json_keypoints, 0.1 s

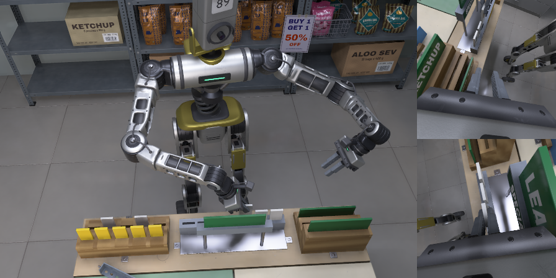R 497 38 136, 6 50 -87, 99 -12 0, 7. L 452 334 229, -1 -64 -77, -100 2 0, 24. Base. Camera 1230 -187 1322, -67 9 -74, 16 99 -2
{"right": {"points": [490.3, -21.1, 239.9, 483.9, 40.1, 136.0, 510.7, 36.8, 135.9]}, "left": {"points": [453.2, 411.4, 320.6, 429.8, 334.7, 228.6, 474.0, 333.9, 228.6]}, "base": [0.0, 0.0, 0.000]}

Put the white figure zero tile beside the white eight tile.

{"right": {"points": [490.3, -19.2, 228.9, 487.6, 41.5, 124.9, 507.4, 39.0, 124.9]}, "left": {"points": [453.2, 411.4, 320.6, 429.7, 334.7, 228.7, 473.9, 333.9, 228.7]}, "base": [-0.2, 0.0, 0.000]}
